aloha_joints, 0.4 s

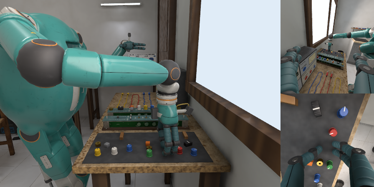R joints 55 59 -52 83 -107 84 -72, 497 -336 17, 0 -1 -100, 25 -97 1, 23, tips 0 -21 145, 12 20 147, -12 20 147. L joints 19 38 37 111 -60 91 -128, 368 293 339, 29 -96 -7, -96 -29 4, 126, tips 0 75 145, 12 -74 147, -12 -74 147. Torso joints 486. Base. Camera 425 -809 314, -1 97 -25, 100 1 -2
[0.331, 0.666, 0.644, 1.934, -1.044, 1.594, -2.236, 1.00, 0.000, 0.075, 0.145, 0.012, -0.074, 0.147, -0.012, -0.074, 0.147, 0.962, 1.027, -0.903, 1.452, -1.859, 1.468, -1.260, 0.18, 0.000, -0.021, 0.145, 0.012, 0.020, 0.147, -0.012, 0.020, 0.147, 0.486, 0.000, 0.000, 0.000]

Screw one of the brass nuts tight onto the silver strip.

[0.331, 0.666, 0.644, 1.934, -1.044, 1.595, -2.236, 1.00, 0.000, 0.075, 0.145, 0.012, -0.074, 0.147, -0.012, -0.074, 0.147, 0.974, 1.041, -0.895, 1.470, -1.846, 1.487, -1.253, 0.19, 0.000, -0.021, 0.145, 0.012, 0.020, 0.146, -0.012, 0.020, 0.146, 0.486, 0.000, 0.000, 0.000]
